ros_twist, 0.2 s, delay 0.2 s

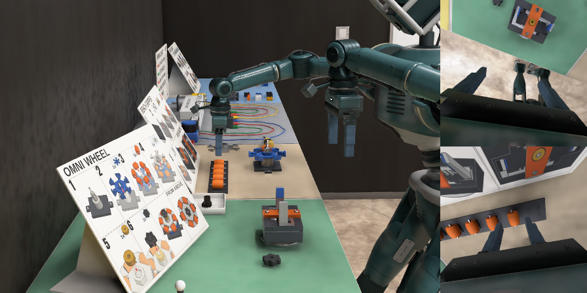R 545 -394 916, 4 -1 -100, -14 -99 0, 46. L 339 259 1088, 0 0 -100, 0 -100 0, 110. Base. Camera 778 1640 1454, -11 -96 -25, -99 12 -2

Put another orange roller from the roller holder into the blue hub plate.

right_twist: {linear: {x: -0.005, y: 0.000, z: -0.068}, angular: {x: 0.00, y: 0.00, z: -0.04}}
right_gripper: {position: 0.046}
left_twist: {linear: {x: 0.000, y: 0.000, z: 0.000}, angular: {x: 0.00, y: 0.00, z: 0.00}}
left_gripper: {position: 0.110}
cmd_vel: {linear: {x: 0.000, y: 0.000}, angular: {z: 0.00}}
